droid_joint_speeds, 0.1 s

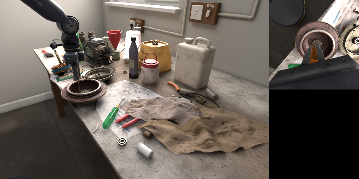R joints -3 53 82 0 45 33, 550 31 125, 0 0 -100, 50 86 0, 19. Torso joints 570. Base. Camera 348 -702 461, 50 71 -49, 82 -58 0

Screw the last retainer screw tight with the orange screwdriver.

[-0.01, 0.00, 0.01, 0.02, -0.01, 2.29, 1.00, 0.000, 0.000, 0.000, 0.00]
